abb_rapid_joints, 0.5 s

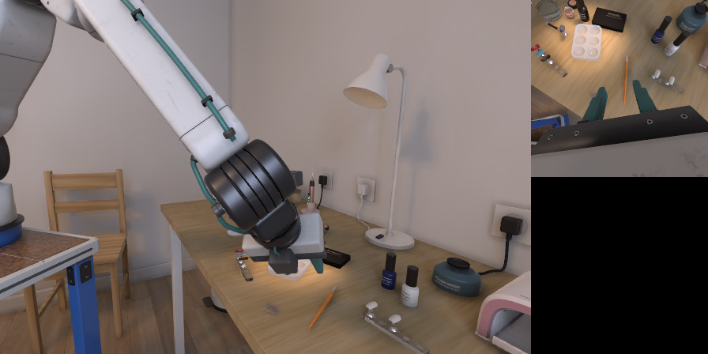R joints 97 44 93 59 51 40, 302 -726 855, 64 -21 -74, -6 -97 23, 46. Camera -126 -770 1079, 95 25 -17, 26 -97 2
MoveAbsJ [96.7,43.6,92.9,58.5,51.1,40.2], vmax, fine, tool0;
g_MoveTo 46.0;

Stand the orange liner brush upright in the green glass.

MoveAbsJ [95.5,49.0,87.9,58.4,50.8,59.3], vmax, fine, tool0;
